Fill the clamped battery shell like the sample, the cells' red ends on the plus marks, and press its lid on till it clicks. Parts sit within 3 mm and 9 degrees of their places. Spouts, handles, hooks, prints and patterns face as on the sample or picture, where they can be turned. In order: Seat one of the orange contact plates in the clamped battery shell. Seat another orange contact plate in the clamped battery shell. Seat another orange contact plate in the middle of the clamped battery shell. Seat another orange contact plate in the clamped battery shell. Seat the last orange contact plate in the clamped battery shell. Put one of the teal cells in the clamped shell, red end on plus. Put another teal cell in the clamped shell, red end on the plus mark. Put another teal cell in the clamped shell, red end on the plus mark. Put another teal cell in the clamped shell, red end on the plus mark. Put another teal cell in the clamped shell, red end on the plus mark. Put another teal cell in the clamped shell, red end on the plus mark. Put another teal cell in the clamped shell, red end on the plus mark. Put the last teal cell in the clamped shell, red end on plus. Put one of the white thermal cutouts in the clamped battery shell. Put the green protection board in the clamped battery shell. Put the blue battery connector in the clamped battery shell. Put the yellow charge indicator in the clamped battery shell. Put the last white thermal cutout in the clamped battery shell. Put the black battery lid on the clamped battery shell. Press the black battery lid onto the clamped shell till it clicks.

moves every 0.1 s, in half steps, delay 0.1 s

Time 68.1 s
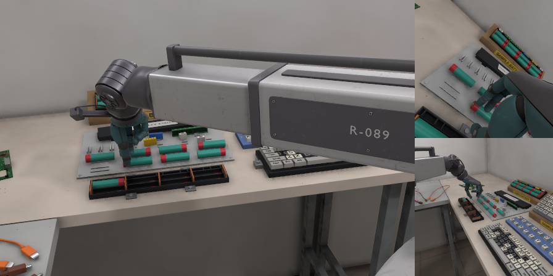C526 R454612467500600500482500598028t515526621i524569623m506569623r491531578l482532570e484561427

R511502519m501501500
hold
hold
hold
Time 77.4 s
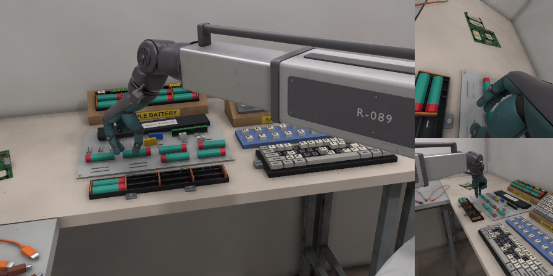C526 R451610470506600495414507551027t515526622i523568623m507569623r492532578l482533570e493558445

R511498538507588504500
R510500535508582503500
R508504532509574501500
R507506526507560500500
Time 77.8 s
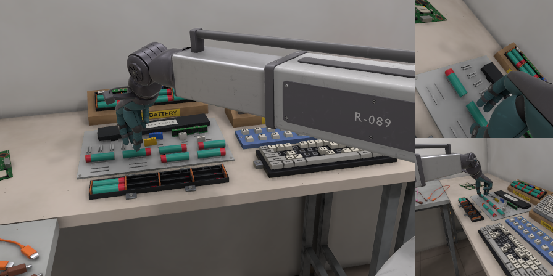C526 R453611478500600498463502593027t515526622i523568623m507569623r492532578l482533570e487559439

R507508519504544501500
R504510512504528501500
R503508507503516499500
R502506504
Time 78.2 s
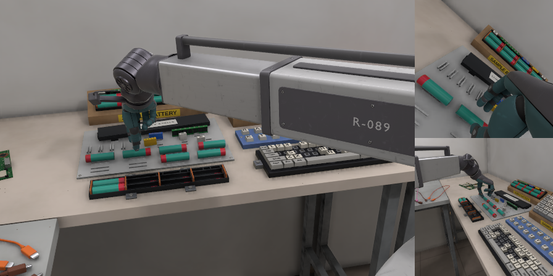C526 R454612480499600500481500598027t515526622i523568623m507569623r492532578l482533570e483561438

hold
hold
hold
R502506501
R501514503
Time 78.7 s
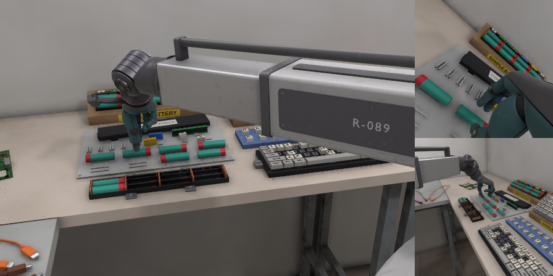C526 R454614480500600500481500598027t515526622i523568623m507569623r492532578l482533570e483562438

R501520503
R502522501
R502518501
R502512501
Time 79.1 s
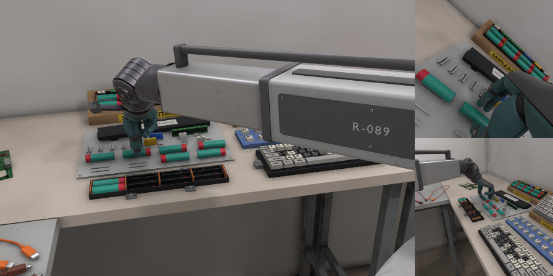C526 R454618480500600500481500598027t515526622i523568623m507569623r492532578l482533570e483566438

R502506501
hold
Rt500502500i500499500m499498500
Rt500505500i500496500m499495500
Ri500492500
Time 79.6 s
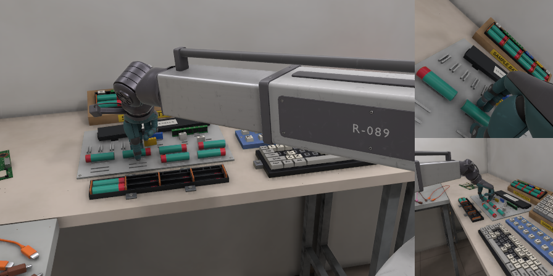C526 R454618480500600500481500598024t515528622i523567623m506567623r492532578l482533570e483567438

Rt500505500i500496500m500495500
Rt500504500i500495499m500495500
Rt500504500i500501500m500495500
Rt500503499i500498500m500498499
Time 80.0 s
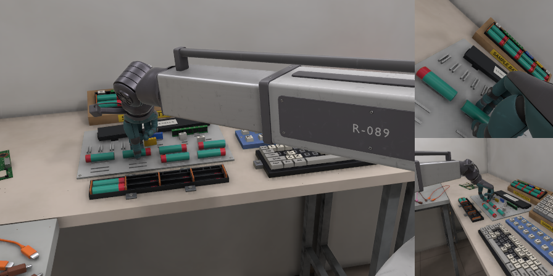C526 R454618480500600500481500598016t515532622i524563623m506562624r492532578l482533570e483566438

Rt501510496i499495499m500496497r500499497l501499498
Rt502516493i499491498m500492496r500499496l501499496
Rt502517493i499491498m500491496r500499496l502499496
R501498503i499491498r500499496l502499496
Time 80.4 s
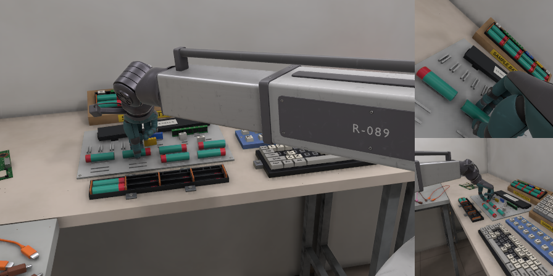C526 R454618480500600500481500598013t516534621i524562623m507562623r492531575l483532567e483567438

R501484503t501516494m499491496r500499496l502500496
R500472500r500499496l501499496
R503470492r500499496l501499496
R505474482r500499496l500499496
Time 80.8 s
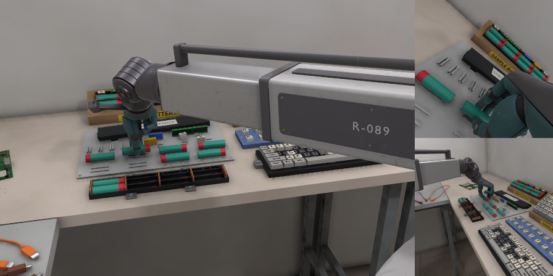C526 R454615480500600500481500598013t515534621i524561623m506562622r492530572l484531562e483563438

R512480460
R518488437r500499496
R520498420r500499496l500501498
R523504415
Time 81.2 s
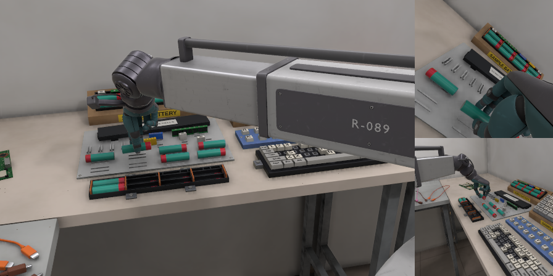C526 R456611469499600500481500598013t515534621i524561623m506562622r492529568l483530559e487561426

R523510419
R518512433m500491497r500500497
R512512457
R504508479
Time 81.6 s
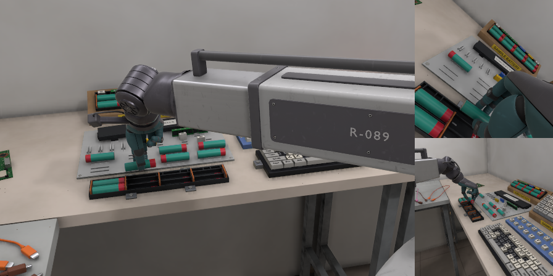C526 R461614452499600500481499598013t515534621i524561623m507562623r492528565l483531557e491562413

R502504494
hold
hold
R503502502499502502500
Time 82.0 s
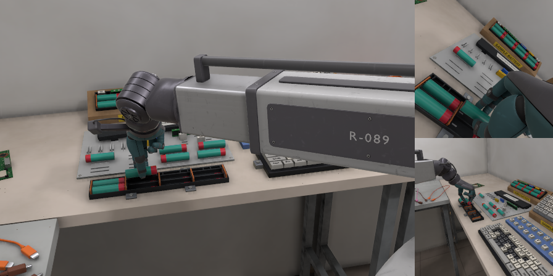C526 R461614451500600500481500598013t515533621i524561623m507562623r492528565l483531557e491563412

R503506502499504502500
R501510503499504502500
R501512503
R502510501
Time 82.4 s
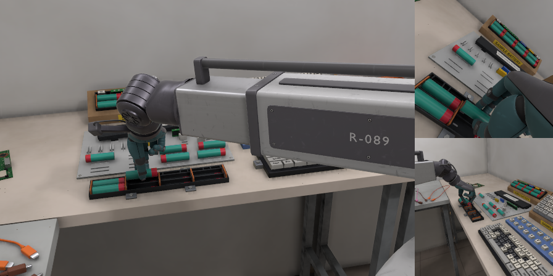C526 R461617451499600500484500599013t515533621i524561623m507562623r492528565l483531557e491564412

R502508501
hold
R501502503t503516494m499491496r499501498
hold
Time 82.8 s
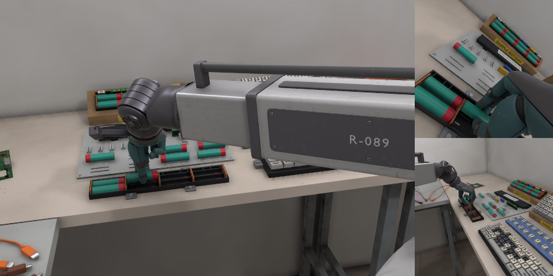C526 R461618451499600500484500599013t515533622i524561623m506562623r492528564l483531557e492565412

hold
Rt502513495i499494498m500493497r500500499
Rt500504499i500498500m500498500
Rt499500500i500499500m500501500r500499500
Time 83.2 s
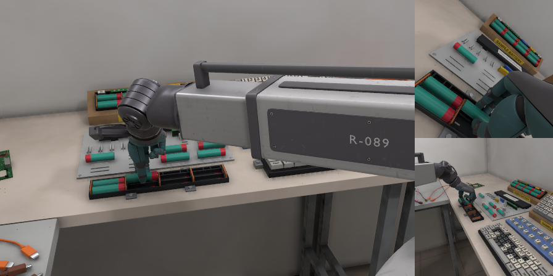C526 R461618451499600500484500599015t516533622i524562623m507562623r492528564l483531557e492565412

Rt500499500i500501500r500499500
Rm500501499r500500499
Rt500499499i500501500r500501499
Rt500497500i500504500m500503500r500501502l500500502
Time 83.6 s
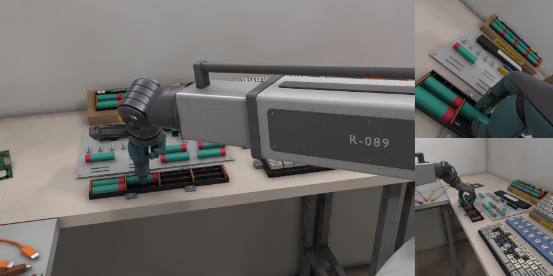C526 R461618451499600500484500599017t516531621i524563623m506563622r492528565l483531557e492565412

Rt500494500i500506500m500506500r500500505l500500506
Rr499501508l500499507
Rl500501507
Rr499501505l500501504
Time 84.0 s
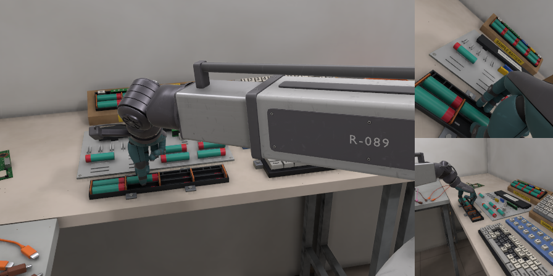C526 R461618451499600500484500599027t515526622i524569623m506569622r492529572l483530563e492565412

Rr500501503
R502498501r500501503l500501502
R502488501r500501503l500501502
R502478504r500501503l500501505
R508476513
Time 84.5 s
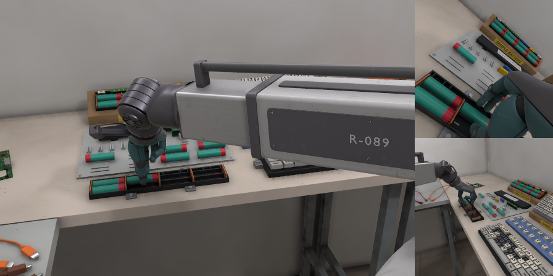C526 R461615451498600500484500599028t515526622i524569623m506569622r491531577l482532567e492563412

R517482525
R536488550500498500500
R552492573l500500501
R560498583501498498500
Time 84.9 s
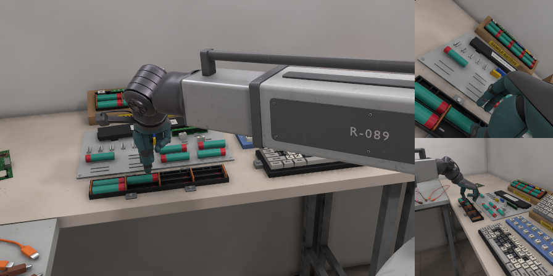C526 R467612459499600499483500599028t515526622i524569623m506569622r492531578l482532570e498561420

R553502579
R538504554
R522502529501500498500
R509502511
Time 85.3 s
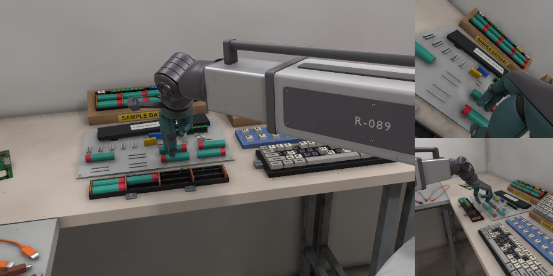C526 R477613473500600500482500598028t515526622i524569623m506569622r492531579l482532570e504561430

hold
R501500503
hold
hold
R502506501
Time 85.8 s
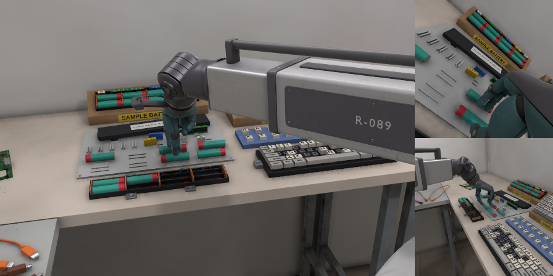C526 R477613473500600500482500598028t515526622i524569623m506569622r492531579l482532570e504562431

R500514500
R500520500
R502522501
R501520503
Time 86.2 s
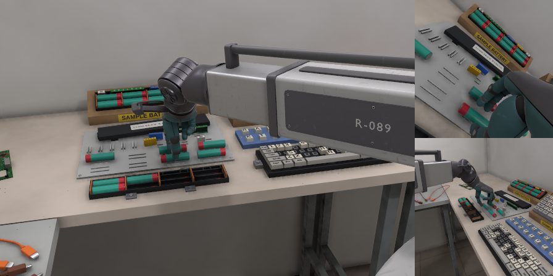C526 R477617473500600500482500598028t515526622i524569623m506569622r492531579l482532570e504565430

R501512503t500501500i500499500
Rt500504500i500495500m500496500
R502502501t500508501i500494500m500493501
Rt499509501i500495500m500491501
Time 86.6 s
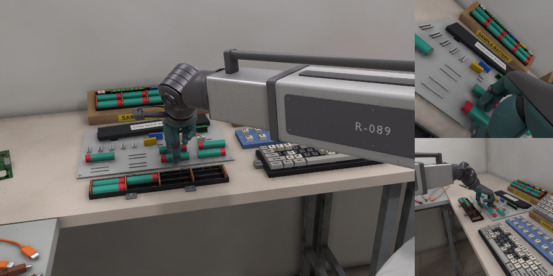C526 R477618473500600500482500598018t515531622i524564623m506564623r492531579l482532570e504566430

Rt499504500i500495499m500496500
Rt500501499i500499500
Rt501507497i499496500m500496498r500500498l500500499
Rt502515495i499494499m499493497r500499496l501499497
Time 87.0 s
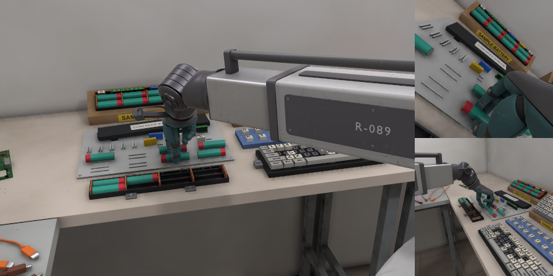C526 R477618473500600500482500598015t515533622i524563623m507563623r492531578l482532570e504566430

R502496501t502518493i498491498m499490496l501499496
R502484501r500499496l502499496
R501472503500498500500t502518493i499491498m500490496r500499496l502499496
R499468502500496500500r500499496l501500496
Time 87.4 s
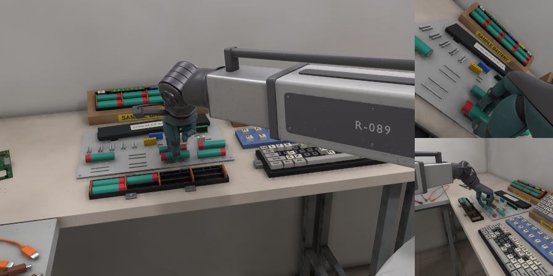C526 R477615473500600500481500598013t515534622i523562623m506562623r492530574l483531565e504564430

R500472500500492500500r500499496l501499496
R498482496497482501500r500499496l501499496
R496488492496468499500r500499496l500500497
R494494487496452499500
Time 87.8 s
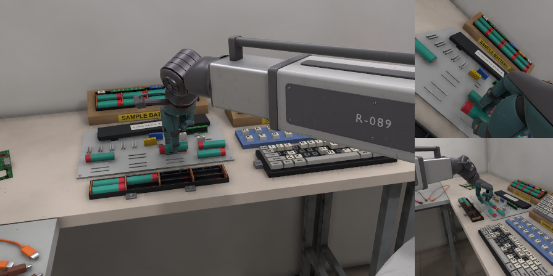C526 R476611472501600499464502593013t515533622i524561623m507562623r492529569l484530559e506560431

R491498482496436499500r500499496l500501498
R488500478495424497500
R487500477493416496500r500500496l500500498
R484500473494410494500
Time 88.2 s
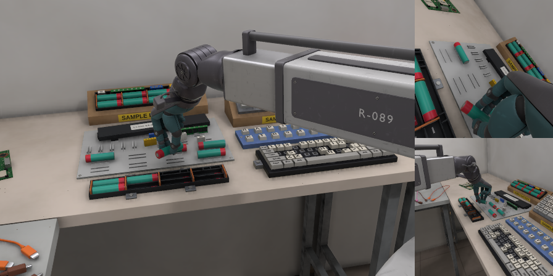C526 R473611467505600497424506565013t515533622i524561623m507562623r492528566l484531557e512559436

R484500473497408493500
R484500470500408493500
R486500471502408494500r500501498
R487500470508406496500
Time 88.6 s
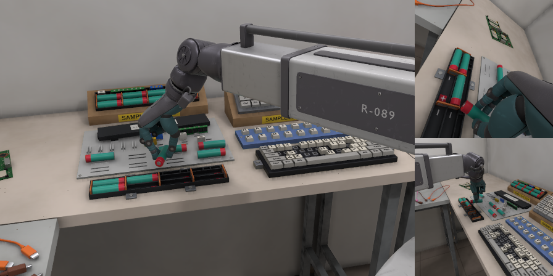C526 R470611460511599506401511495013t515533622i524561623m507562623r492528565l483531556e509558443

R487500470512406496500
R488500468516406498500
R488500468516406501500
R489500469517406504500
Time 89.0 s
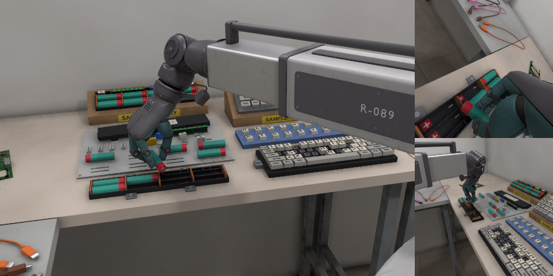C526 R467611454503598522421516441013t515533622i524561623m507562623r492529564l483531556e503557445

R491500470516406506500
R492502473512406508500
R491502475508410506500
R489504476503424488500
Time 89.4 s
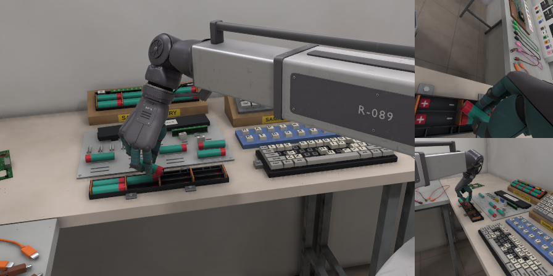C526 R464611448480594527475521406013t515533622i524561623m507562623r492529564l483531556e496557445

R489506481502440468500
R487510487502456465500
R489512491502470472500
R496512495502484482500
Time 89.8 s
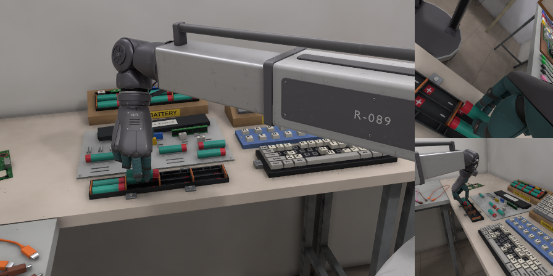C526 R462613444493597523515524404013t515533622i524561623m507562623r492529564l483531556e479557444

R499508497501492491500
hold
hold
hold
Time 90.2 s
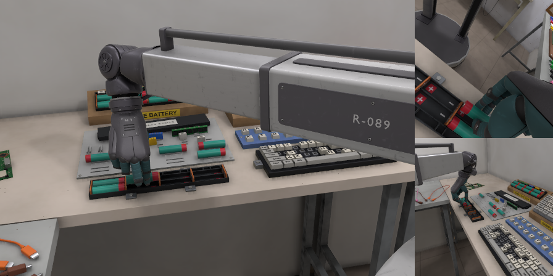C526 R462614444495597524518524405013t515533622i524561623m507562623r492529564l483531556e476559443

R502502501500502500500
R500506500500504500500
R500508500500504500500t503518493
R502510501
R502510501
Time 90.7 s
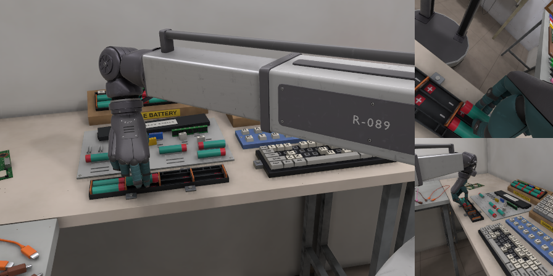C526 R462616444495597524516524404013t516533622i524561623m507562623r492529564l483531556e476560443

R501510503
hold
hold
hold
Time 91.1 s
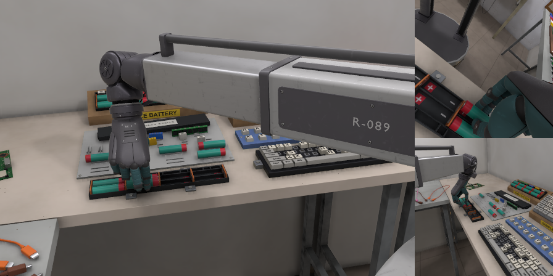C526 R462617444495597524516524404013t516533622i524561623m507562623r492529564l483531556e476561443

hold
R502500501t502514495i499494498m499493497
Rt501505498i500498499m500498499
Rt500499500i499500500m500501500r500500499
Ri500500501r500499500
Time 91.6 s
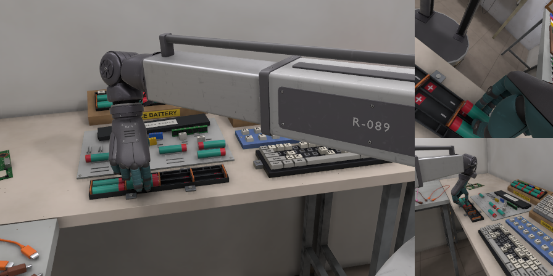C526 R462617444495597524516524404016t516532622i524563623m507563623r492529564l483531556e476561443

Rt500499500m500501500r499500500
Rt500499500i500501500r500501500
Rt500497500i500503500m500503500r500501500
Rt500493500i500508500m500505500r500500503l500500503
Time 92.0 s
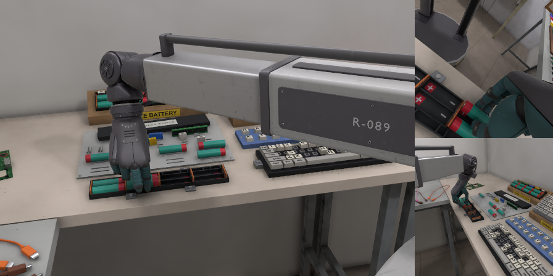C526 R462617444495597524516524404018t516531622i524564623m507564623r492529565l483531556e476561443

Rt500493500i500505500r500499506l500500508
Rt499493500r499501510l500500506
Rt499493501m499501500l499501509
Rr499502505
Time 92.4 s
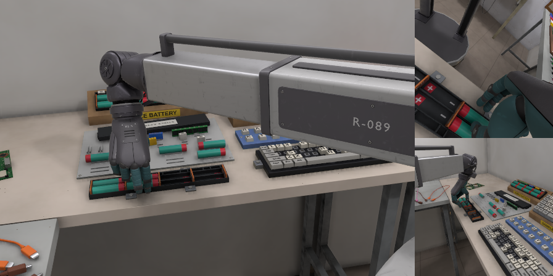C526 R462617444495597524516524404026t515528621i524569623m507569623r492529574l483531564e476561443

R501498503t499494501r500502504l500502507
R501486503l500501502
R501474503l500501502
R502470504499504502500t500502500l500501502
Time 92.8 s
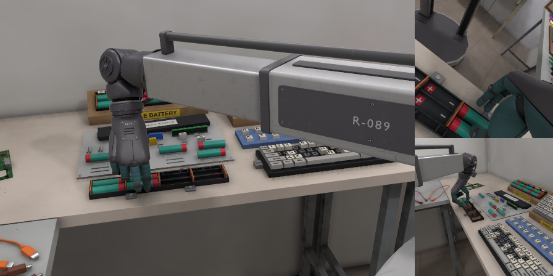C526 R462614444495597524516524404032t515522622i524569623m506569623r492531578l482532569e476559443

R504474505498508506500t500504500
R506482509498514518500l500500501
R509490516496524528500
R512496522497540537500
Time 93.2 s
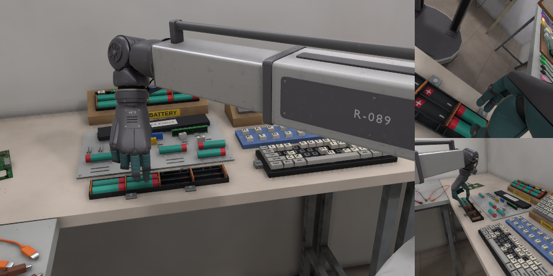C526 R463610446486596523502523403028t515526622i524569623m506569623r492532578l482532570e484555445

R514500529501554539500
R514500533499572523500
R511498538493584503500
R507498540483592489500
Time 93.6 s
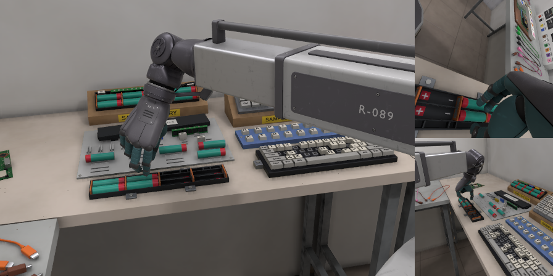C526 R465610454488595529445518418028t515526622i524569623m506569623r492532578l482532570e500556446

R507500543478594486500
R509500544476594489500
R512500544479594496500
R513500545483592501500
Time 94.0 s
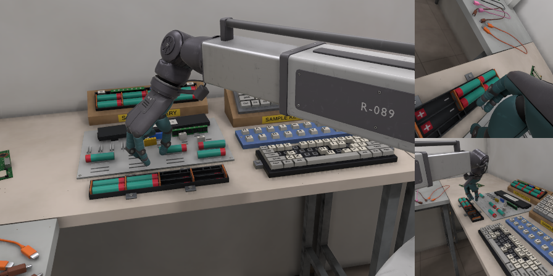C526 R468610462510599512405513471028t515526622i524569623m506569623r492532578l482532570e504556450

R515500546485592504500
R515500543490592508500
R516500542494590508500
R516500542500590507500
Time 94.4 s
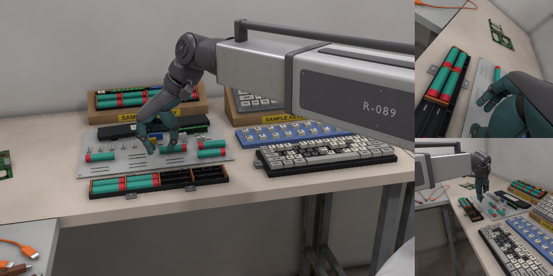C526 R470610470508600498404509528028t515526622i524569623m506569623r492532578l482532570e510558448

R516500542503590507500
R517498540506588506500
R515498539507586504500
R511502534508578503500
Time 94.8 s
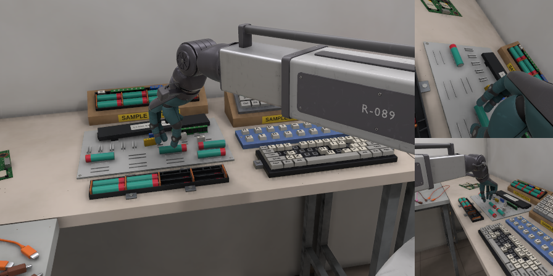C526 R473610479501600496447503585028t515526622i524569623m506569623r492532578l482532570e509558442

R509506530506568502500
R507508522504550501500
R506510516506536499500
R505510511504522498500
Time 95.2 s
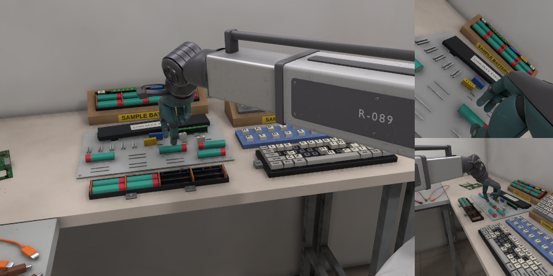C526 R475612483499600499477500597028t515526622i524569623m506569623r492532578l482532570e503561440

R504508505501510498500
hold
hold
hold
R499508502
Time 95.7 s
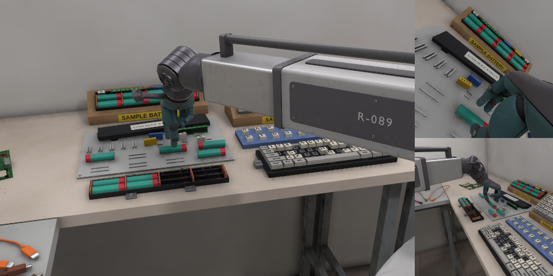C526 R475613484500600500481500598028t515526622i524569623m506569623r492532578l482532570e502561440

R499516502
R502520501
R502520501
R502518501
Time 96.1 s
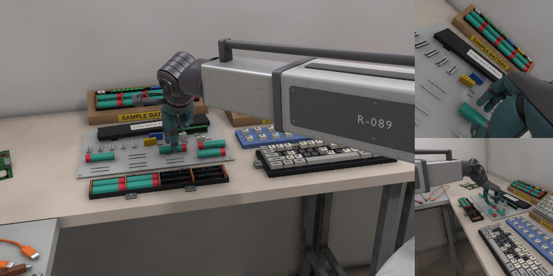C526 R475617484500600500481500598028t515526622i524569623m506569623r492532578l482532570e502565440

R502514501
hold
hold
Rt500501500i500497500m500498500
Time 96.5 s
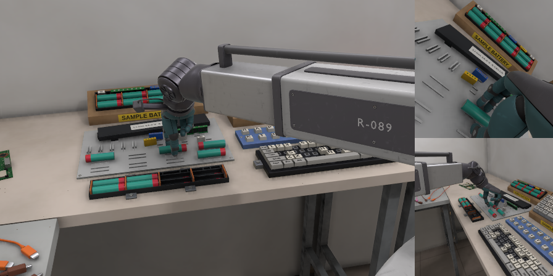C526 R475618484500600500481500598028t515526622i524569623m506569623r492532578l482532570e502566440

Rt500505500i500494500m500495500
R501500503t500508500m500495500
Rt500505500i500494499m500495500
Rt500504500i500495499m500495500
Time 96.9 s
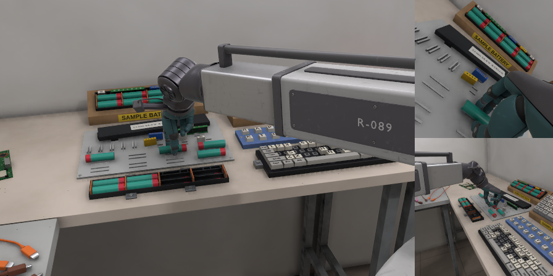C526 R475618484500600500481500598017t515532622i524563623m506564623r492532578l482532570e502566440

Rt500501500i499499500m500499500
Rt501508497i499497499m500497498r500499498l501500499
Rt502515495i498493499m500494497r500499496l501499496
R502498501t502518493i499491498m500491496l502499496
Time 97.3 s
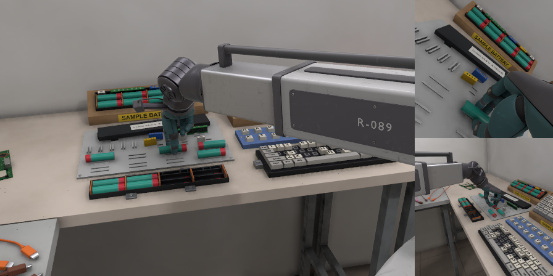C526 R475618484500600500481500598014t515533622i524563623m506563623r492531577l482532569e502566440

R502484501t502516494i499490498r500499496l502499496
R502472501t502517493i499489497m499490496r500499496l502500496
R502470494r500499496l501499496
R503474481r500499496l501499496
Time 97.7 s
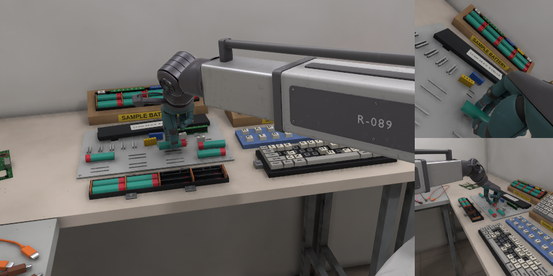C526 R475613483500600500481500598013t515534622i524562623m506562623r492530572l484531563e502562440

R506482458i498491498r500499496l500499496
R509490436
R511498418r500499496l500500498
R511504411r500499496l500501498
